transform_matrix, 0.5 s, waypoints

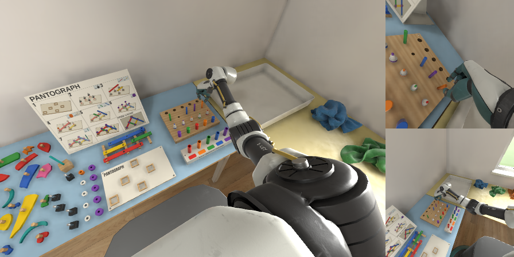R 593 -400 91, 0 0 -100, 92 40 0, 9, tips 15 29 124, 15 64 126, 6 43 74, -10 40 66, -21 40 59. Base. Head -29 54. Camera 70 -40 702, 50 -28 -82, -48 -88 1
matrix: -0.399 0.917 0.001 0.593 0.917 0.399 0.005 -0.400 0.004 0.003 -1.000 0.091; gripper: 0.009; thumb: 0.015 0.029 0.124; index: 0.015 0.064 0.126; middle: 0.006 0.043 0.074; ring: -0.010 0.040 0.066; little: -0.021 0.040 0.059
base: 0.000 0.000 0.000
head: -0.503 0.934

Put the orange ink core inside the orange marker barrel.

matrix: -0.399 0.917 0.001 0.592 0.917 0.399 0.004 -0.400 0.003 0.003 -1.000 0.077; gripper: 0.000; thumb: 0.015 0.036 0.124; index: 0.017 0.052 0.125; little: -0.021 0.039 0.059
head: -0.503 0.932
